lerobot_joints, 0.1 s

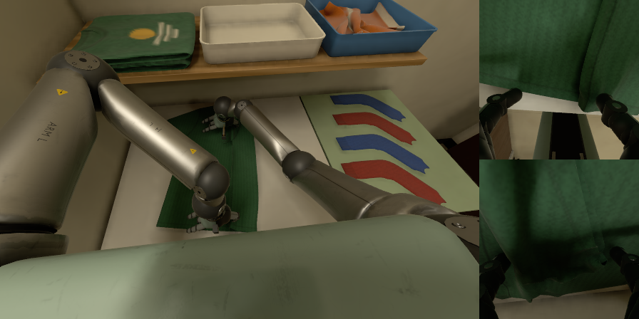R joints 44 -2 -35 60 -37 -71 -19, 711 7 772, 42 4 -90, 0 100 5, 110, tips 0 -64 146, 23 102 129, 0 64 147, -23 102 129. L joints 94 4 -119 137 -67 -18 -52, 245 51 803, 1 1 -100, 0 -100 -1, 82, tips 0 51 145, 23 -101 131, 0 -49 146, -23 -101 131. Torso joints 702. Base. Head -6 59. Camera 122 -7 1413, 51 -6 -86, -11 -99 0
{"right_j1.pos": 43.7, "right_j2.pos": -1.6, "right_j3.pos": -34.9, "right_j4.pos": 59.8, "right_j5.pos": -36.7, "right_j6.pos": -71.0, "right_j7.pos": -19.5, "right_grip.pos": 87, "right_thumb_x.pos": 0.0, "right_thumb_y.pos": -63.9, "right_thumb_z.pos": 145.6, "right_index_x.pos": 23.0, "right_index_y.pos": 102.4, "right_index_z.pos": 129.1, "right_middle_x.pos": 0.0, "right_middle_y.pos": 63.9, "right_middle_z.pos": 146.8, "right_ring_x.pos": -23.0, "right_ring_y.pos": 102.4, "right_ring_z.pos": 129.0, "left_j1.pos": 94.3, "left_j2.pos": 4.2, "left_j3.pos": -119.3, "left_j4.pos": 136.9, "left_j5.pos": -67.0, "left_j6.pos": -18.0, "left_j7.pos": -52.0, "left_grip.pos": 65, "left_thumb_x.pos": 0.0, "left_thumb_y.pos": 50.7, "left_thumb_z.pos": 144.9, "left_index_x.pos": 23.0, "left_index_y.pos": -100.7, "left_index_z.pos": 130.9, "left_middle_x.pos": 0.0, "left_middle_y.pos": -48.7, "left_middle_z.pos": 146.4, "left_ring_x.pos": -23.0, "left_ring_y.pos": -101.0, "left_ring_z.pos": 130.7, "t1.pos": 702.0, "forward.pos": 0.0, "left.pos": 0.0, "turn_left.pos": 0.0, "pan.pos": -6.3, "tilt.pos": 58.8}

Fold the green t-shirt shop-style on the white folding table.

{"right_j1.pos": 43.7, "right_j2.pos": -1.9, "right_j3.pos": -35.2, "right_j4.pos": 59.3, "right_j5.pos": -36.2, "right_j6.pos": -70.3, "right_j7.pos": -19.4, "right_grip.pos": 75, "right_thumb_x.pos": 0.0, "right_thumb_y.pos": -58.5, "right_thumb_z.pos": 146.7, "right_index_x.pos": 23.0, "right_index_y.pos": 103.0, "right_index_z.pos": 128.5, "right_middle_x.pos": 0.0, "right_middle_y.pos": 64.3, "right_middle_z.pos": 146.7, "right_ring_x.pos": -23.0, "right_ring_y.pos": 102.4, "right_ring_z.pos": 128.9, "left_j1.pos": 94.4, "left_j2.pos": 4.3, "left_j3.pos": -119.3, "left_j4.pos": 137.0, "left_j5.pos": -66.9, "left_j6.pos": -17.9, "left_j7.pos": -52.0, "left_grip.pos": 65, "left_thumb_x.pos": 0.0, "left_thumb_y.pos": 50.5, "left_thumb_z.pos": 145.0, "left_index_x.pos": 23.0, "left_index_y.pos": -103.6, "left_index_z.pos": 128.0, "left_middle_x.pos": 0.0, "left_middle_y.pos": -49.1, "left_middle_z.pos": 146.4, "left_ring_x.pos": -23.0, "left_ring_y.pos": -103.2, "left_ring_z.pos": 128.6, "t1.pos": 701.8, "forward.pos": 0.1, "left.pos": 0.2, "turn_left.pos": 0.0, "pan.pos": -6.3, "tilt.pos": 58.8}
